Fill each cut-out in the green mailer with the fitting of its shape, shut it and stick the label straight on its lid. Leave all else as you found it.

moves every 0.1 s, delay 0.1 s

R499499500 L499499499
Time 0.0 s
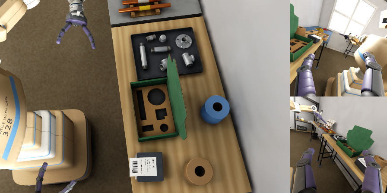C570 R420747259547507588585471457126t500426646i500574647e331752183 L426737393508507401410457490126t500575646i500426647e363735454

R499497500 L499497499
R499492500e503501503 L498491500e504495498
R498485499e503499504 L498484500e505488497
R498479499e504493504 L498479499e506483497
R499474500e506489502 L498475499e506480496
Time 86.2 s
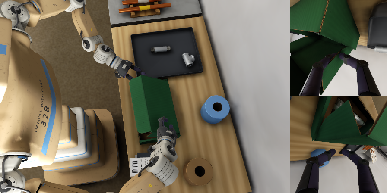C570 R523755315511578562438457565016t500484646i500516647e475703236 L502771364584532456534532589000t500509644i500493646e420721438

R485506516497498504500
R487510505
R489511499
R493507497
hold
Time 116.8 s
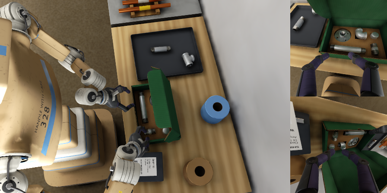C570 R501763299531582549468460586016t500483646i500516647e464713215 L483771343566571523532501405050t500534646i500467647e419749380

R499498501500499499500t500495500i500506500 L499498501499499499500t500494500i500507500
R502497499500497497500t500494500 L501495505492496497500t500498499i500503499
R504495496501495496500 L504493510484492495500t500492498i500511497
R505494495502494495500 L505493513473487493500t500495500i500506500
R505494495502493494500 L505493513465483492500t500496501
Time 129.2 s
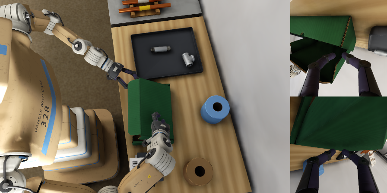C570 R517762317508577563439453564015t500484646i500516646e473708235 L488772362583533455534533588016t500517646i500484646e384746428

L480483532500501505500
L488465528500502506500
L494451513500502507500
L498447491500502507500
L501452471500502507500
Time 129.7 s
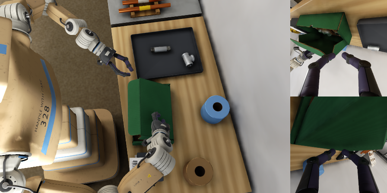C570 R517762317508577563439453564015t500484646i500516646e473708235 L482754370577542453533536587016t500517646i500484646e388730444

L503467455501501507500
L505479445501501506500
L506489441501502506500
L506493440501502506500
L505494441501502506500
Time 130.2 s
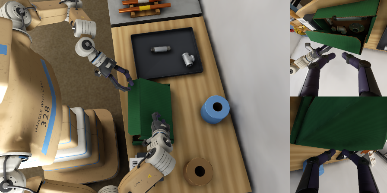C570 R517762317508577563439453564015t500484646i500516646e473708235 L484745342571551452531539587016t500517646i500484646e424730427

L504499450500501506500
L503508466500501504500
L502515481500501503500
L501519493e487514501
R498498501499500500500 L500519499500500499500
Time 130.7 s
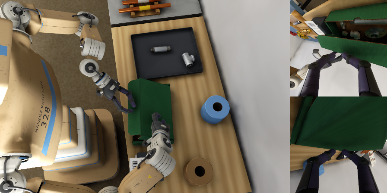C570 R517762316508577563439453564015t500484646i500516646e473708235 L487750325567556451530540587015t500516646i500484646e433731413

R498496501496501500500 L500516502500500497500
R498495501495502500500 L500515502500500496500
L502517502501500494500
R498499500 L504519502501499493500t500505501
R498500499 L506517503501499492500t500507502
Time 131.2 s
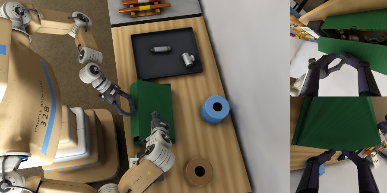C570 R517761317509580560440456567015t500484646i500516646e474706237 L487759325571551451533537587011t500512644i500484646e424738416

R497501499 L505517504501499492500t500508502
R496503499 L503517504501499493500t500509503
R494504499 L501517504500499495500t500509503
R494505499 L498517503500499496500t500508503
R494506500 L497516502501499497500t500508503
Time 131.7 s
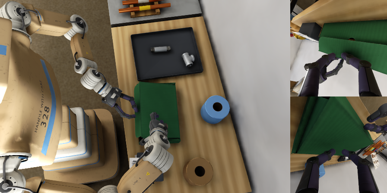C570 R515763316509580559441456567015t500484646i500516646e473708235 L489768326576544453536532588017t500518646i500484646e419742416

R494507500 L496514501501500497500
R494507499 L495511500500500497500t500503501
R494507499 L495509500t500502501
R494507499 L496505500500500498500t500500501
R495508499t500499499 L496503500t500499500
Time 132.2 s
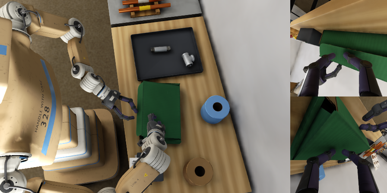C570 R513767316509580560440456567015t500485646i500516646e472711234 L487774326578542453537530588020t500521648i500484646e415745414

R496507499 Lt500498500
Rt500498500 L498500500t500498499
R497501499 Lt500497499
Rt500497501
Lt500498499
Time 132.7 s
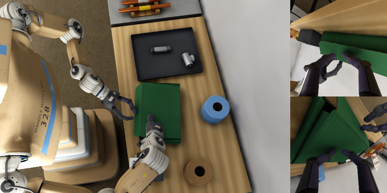C570 R512769316509580560440456567014t500485645i500516646e471713233 L486775326578541453538530588017t500518647i500484646e415745414

hold
Rt500497502
L499498499
Le509495501
Rt500496501 Le515490502
Rt500496501 L497497500500499501500
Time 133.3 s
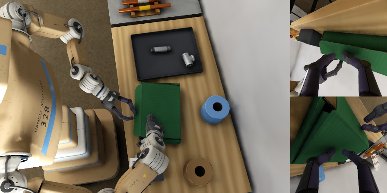C570 R512769316509580560440456567015t500484646i500516646e471713233 L486775325578541453538530588016t500516646i500484646e418744414

L488489498500499503500
L484483496501499505500
L494482498501498507500
R498501500 L505483498501497509500
L509483498501497510500
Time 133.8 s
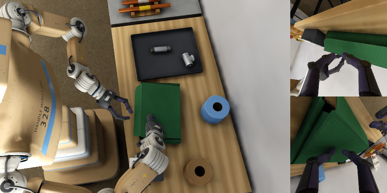C570 R512769316509580560440456567015t500484646i500516646e471713234 L483769325575548455532532589016t500516646i500484646e421742414

L509483499502497510500e503504487
L509483500502497510500e491519470
Rt500496502 L514490503502496511500
R499500499 L522498506503495514500
L527503506503495515500
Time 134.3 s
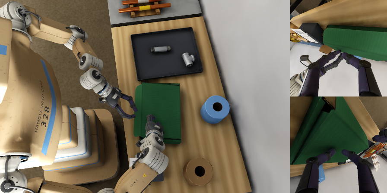C570 R512769316509580560440456567016t500483646i500516646e471713234 L490762325567563462519535592016t500516646i500484646e419749394

L520507503502496513500e514493452
Rt500496501 L508513500501498508500
R499494497 L501515500
R499483491 L498513501501500501500
R500474487t500499500 L497510500
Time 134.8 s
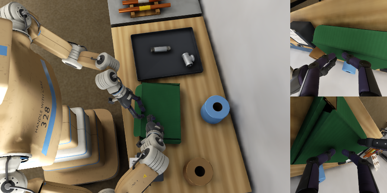C570 R512768315509580559440456567018t500481647i500516646e471711232 L497769326558574466509535593015t500516646i500484646e422748386

R501473486t500502499 L497510500
R500479490t500503499 L497510500
R500489496 L497510500t500502501
R499497500 L497509500
hold
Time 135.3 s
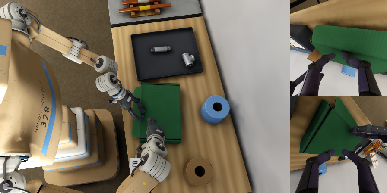C570 R513759310509580560440456567016t500483646i500516646e472707229 L497773326559574467509534593013t500514645i500484646e422747391

R499499500 Lt500505502
Lt500506503
Lt500507503
R498497498499499497500 L497498499499502500500
R496495494499496493500 L497486500496504500500t500508503
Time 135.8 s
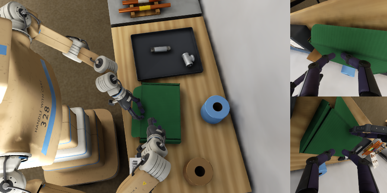C570 R513759310509580559440457567016t500483646i500516646e472707228 L497773326559574467510534593013t500514645i500484646e422748391

R493494489498493490500e496497484 L500477512493507499500t500507503
R491496484497491488500 L504475529491510498500t500501500e504496511
R490500481497490486500 L506483543491511498500t500498499e507489540
R488505477497489484500 L508491551491511498500t500496498e503484560
R487508476497489483500 L508497553491511498500e497481563
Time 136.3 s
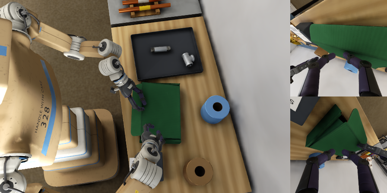C570 R510758301518580558423475559016t500483646i500516646e466708215 L499764338554567449525546586018t500519647i500484646e422745404

R488509477497489483500 L508499553491511497500e495482551
R490513481496488482500 L509500554492511497500
R492518488496488483500 L509500553492510497500
R494520494497489484500 L508508545491511497500e507477525
R496520497498491486500 L505523532490512498500e516476514
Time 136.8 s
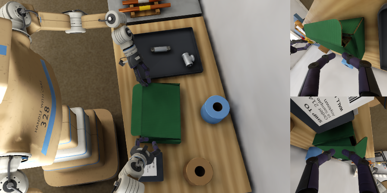C570 R505766292531576558409505541016t500483646i500516646e456713203 L504765366545555430542556571016t500517646i500484646e421735424

R497519499498492487500 L503530520490510498500e523478502
R498516500498493489500 L501529508493507498500e525481493
R499511500499496493500 L500520501497504498500e521487490
R499505500499498497500 L499509499
L498502499500500500500
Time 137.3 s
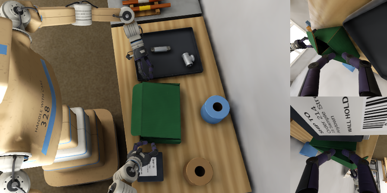C570 R505774292537572559407523530016t500483646i500516646e452717202 L505778373535544417554563556016t500517646i500484646e430727423

R498498501500500499500
hold
R499499500
hold
hold
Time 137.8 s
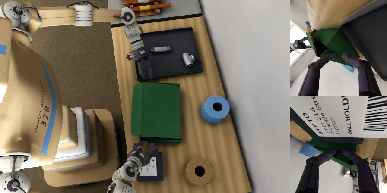C570 R505774292538571559408524529016t500483646i500516646e452718202 L505778373536544418554563557016t500517646i500484646e430727423

hold
R499498501 L497497499
hold
hold
hold
R500494502 L499493498
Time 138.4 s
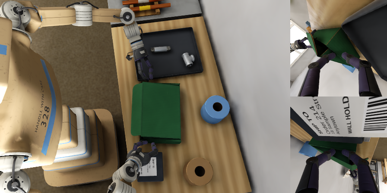C570 R505774292538571559408524529016t500483646i500516646e452718202 L505778373536544418554563557016t500517646i500484646e430727423

R500490504500500499500 L499489496
R500489505500500498500 L499489494
R501491506 L499491493
R500493508 L499493492500500499500
R499496508 L499495492
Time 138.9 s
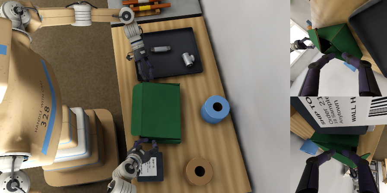C570 R506770295539571559408526529016t500483646i500515646e454717204 L505774370536544418554562557016t500517646i500484646e428729424

R499497505 L498497494
R500497504 L499498497i500498501
R500495504501500499500i500503502 L500497498i500496502
R501492503501500498500 L500494498i500495502
R502488503i500505503 L501489498i500494503
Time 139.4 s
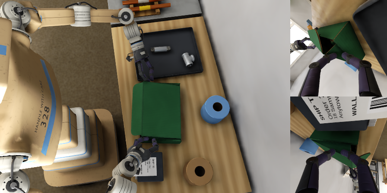C570 R506769296540571559408527529013t500483646i500513645e455717204 L506772369536544418554562557012t500517646i500488645e428729424

R503485503501500498500 L502486498500500499500i500493503
R504482504501500497500i500506503 L503484498i500492503
R505481504500500497500 L504483498i500491503
R506479504501500496500i500507503 L506481498500500499500i500490504
R506480504501500497500 L507482498i500489504
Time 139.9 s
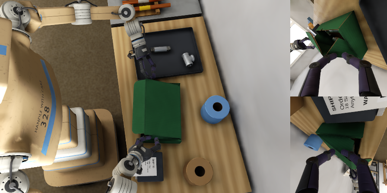C570 R508761295543569559410531529014t500483646i500514646e456713204 L508764369537544418555562557012t500517646i500488645e429727425

R506482503501500497500 L506484497500500499500i500488504
R505486504i500508502 L505487497i500488504
R504489504501500498500 L503491497i500487504
R501493503i500509502 L501495497
R498497500 L498499499i500486504
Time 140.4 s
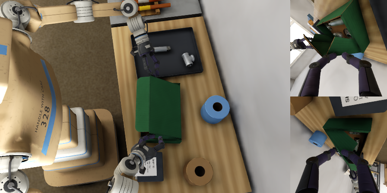C570 R511756295545568558411534529015t500483646i500515646e458711204 L512759369537543418555561557013t500517646i500487646e432723425

R497500497 L497502503i500486504
R496501492 L497502508i500486504
R497501488 L497500511
R499499491500500501500i500497500 L498499507i500496500e502493505
R499499496i500495499 L498499503i500507497
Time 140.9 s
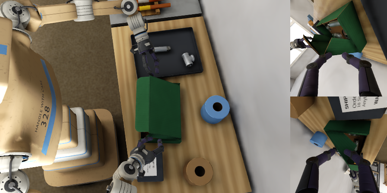C570 R511756292545567559411534529022t500483646i500522648e455711201 L511760373537543418555561557027t500517646i500473650e432722426

Ri500494499 Li500510497
Ri500496499 Li500509498
R500498500i500498499 L497497500
R504492500502504505500 L490491500501499499500
R509487502504508511500 L481483501502498499500
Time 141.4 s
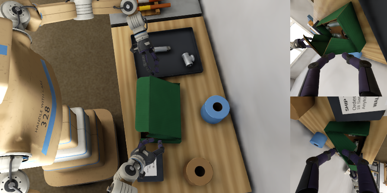C570 R512755291544568559410530532016t500483646i500516647e456710201 L510759373538544418555561558016t500517646i500484647e429723428

R513486510505513517500 L473475501504496499500
R516487518506517521500 L467471497505495499500e468506521
R515494528506519524500 L469473484505495498500e475504515
R513501535507520525500 L475477470506495498500
R513505538507520525500 L482484458506495498500
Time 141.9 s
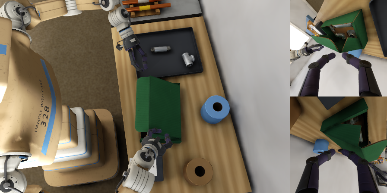C570 R519752303532576556420490560016t500483646i500516647e469706219 L496747367546551427550553569016t500517646i500484647e416728436

R512505536507519523500 L488489451505495498500
R510505532506518521500 L492492448505495498500
R507505528506516519500 L494494447506495499500
R501507518504511512500 L495496452505495499500
R495511510502506506500 L495499458504496498500
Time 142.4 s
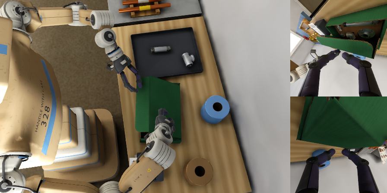C570 R524756319520580557450458576016t500483646i500516647e475705240 L492744342554556438544544578016t500517646i500484647e427731422

R491512504501503503500 L495504466504497498500
R490511501 L497510477503498499500e506506482
R492506499 L499514489501499499500e495510493
R495503500 L499517497500499498500
R496502500 L497517500500500496500
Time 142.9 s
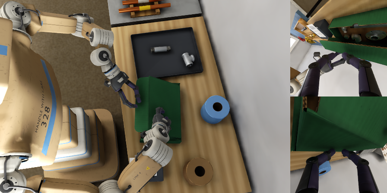C570 R521761320519580557453456577015t500484646i500516647e474709239 L491750331558557442542540581016t500517646i500484647e428736414

R496501500 L497517501500500494500
R496502500 L498518501500500493500
R496502500 L500520501500500493500
R497501500 L503519500499500492500t500501501
R498501500 L504518500499499492500
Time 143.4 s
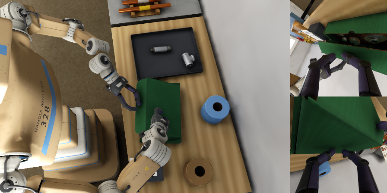C570 R519763321519580557453457577016t500483646i500516647e473710239 L492761331564550441547535581014t500515645i500484647e413746414

R498501500 L505516501500499493500
R497501499 L506513501500500495500
R497501499 L506511500500500496500t500505502
R498501500 L505508499500499497500
L503504499t500507503
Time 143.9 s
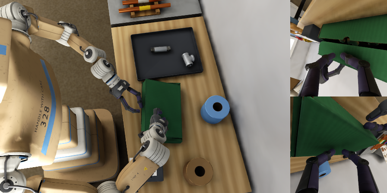C570 R519764321519580557453456577016t500483646i500516647e473711239 L494768331569544442549531581013t500513645i500484647e407750413

L501500500500500499500t500507502
Lt500507502
Lt500507502
R500498500 Lt500508502
R508494501501502499500
R517491503502505497500 Lt500508502
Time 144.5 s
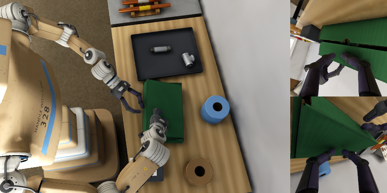C570 R519764321519580557453456577016t500483646i500516647e473711239 L495768331569543442550530581014t500515646i500484647e407750413

R528498509503508496500
R535509515504510496500 Lt500508502
R536514517504510496500
R533514516504510495500
R522512511503508496500
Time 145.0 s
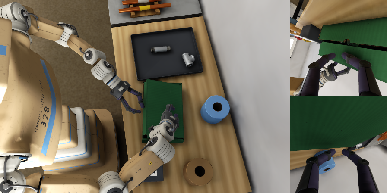C570 R536767327533575558463454581016t500483646i500516647e473711251 L495768331569543442550530581016t500517646i500484647e407750412

R510510505501505497500
R502509502
R497509501
R496506500
R497503499
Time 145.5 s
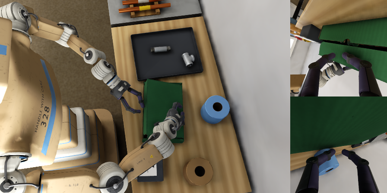C570 R541773329539573557466454582015t500484646i500516647e472714254 L495768331569543442550530581017t500518646i500484647e407750413

R496503499 Lt500505503
R496503500
L502499499t500505502
Rt500497501 L504500498
L505501498
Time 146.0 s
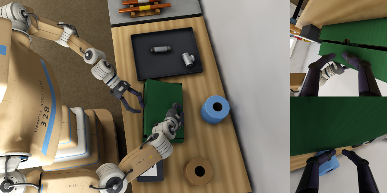C570 R541773329540572557466454582014t500485645i500516647e472714253 L495768331569543442549530581017t500517647i500484647e407750412

L505501498500500500500t500504501
Rt500496501 L505502498500500499500
L504501499
Rt500496502 L503500499500500499500
Rt500496502
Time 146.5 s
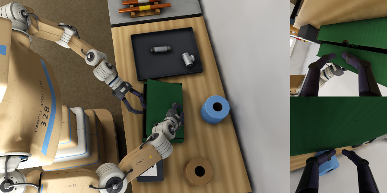C570 R541773329540572557466454582014t500485645i500516647e472714253 L497770331570543442550530582016t500516646i500484647e408750411

hold
hold
R496503500t500495502 L500501500
L500504500
L499506500500500499500
L498505500500500498500
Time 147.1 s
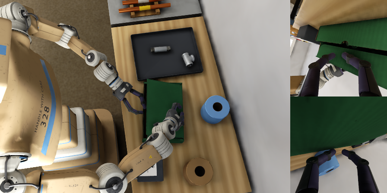C570 R541773329540572557466454582014t500485646i500516647e472714253 L497771331570542442550529582016t500517646i500484647e407750411

R495504500t500494502 L498505500
L498505500
L498503500499500499500
L498501500499500498500t500503501
Rt500493503
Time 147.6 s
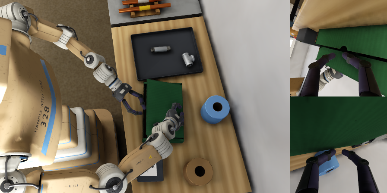C570 R541773329540572557466454582014t500485646i500516647e472714253 L496774331571540442550528582017t500518647i500484647e404751411

hold
hold
R497500500 Lt500502500
R497496500
R492490498500499502500t500493502 Lt500502500
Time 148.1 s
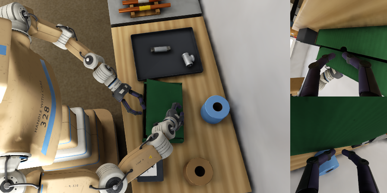C570 R540772330539572557466454582017t500482647i500516647e472714253 L496774331571540442550528582016t500517646i500484647e404751411

R485484495499497502500 Lt500502501
R473480491498495502500t500501499
R465479487497494503500t500505498
R465483486497494503500t500505498e500496477
R471488489498494503500t500504499e500496483
